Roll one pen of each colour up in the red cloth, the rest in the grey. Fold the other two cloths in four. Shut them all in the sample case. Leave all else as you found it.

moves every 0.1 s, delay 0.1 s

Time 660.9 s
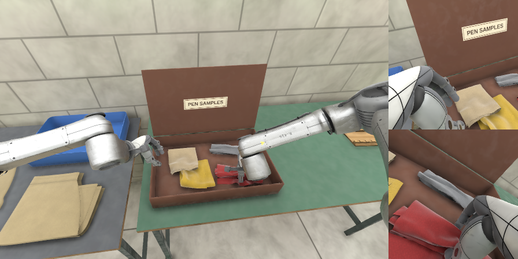C543 R549670362500600500516500599016t515525622i518567623m507547574r489545566e607559334 L466631351543590506515500401035t514475634i525424635m507424635r489456572e367579287

R500499499t501510498i502490496r500501499
Rt500508499i501493498m500501498r500501498
R500499499t500508499i501493498
Rt500507499i501493499m500500498
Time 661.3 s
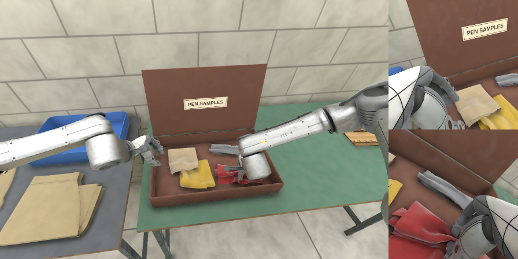C543 R549669362500600500516500599000t517535620i520556620m507548572r489545564e607558334 L466631351543590506515500401035t514475634i525424635m507424635r489456572e367579287

Rt500508498i501492498r500500499
R500500499t500510497i501491496
Rt501512496i502490495m500500499r499501498
Rt501513496i502489495m500501499
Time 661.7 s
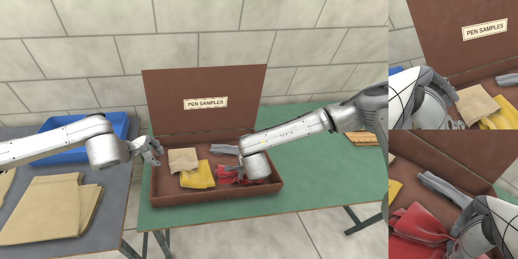C543 R549669361500600500516500599000t518537621i520554621m507548570r489546562e608558334 L466631351543590506515500401035t514475634i525424635m507424635r489456572e367579287

Rt501513496m500501498
Rt501513495i502489494
Rt501514495i502488494
Rt501515495i502488493
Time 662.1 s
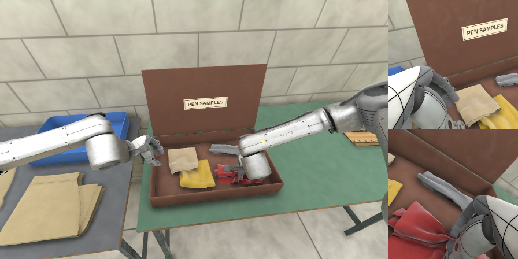C543 R549669361500600500516500599000t517537622i521553622m507549568r489546561e608558334 L466631351543590506515500401035t514475634i525424635m507424635r489456572e367579287

Rt501515495r500500499
Rt501515495i502487493
Rt501515494
Rt502516494
Rt502516494i503486492
R500500499t502517494
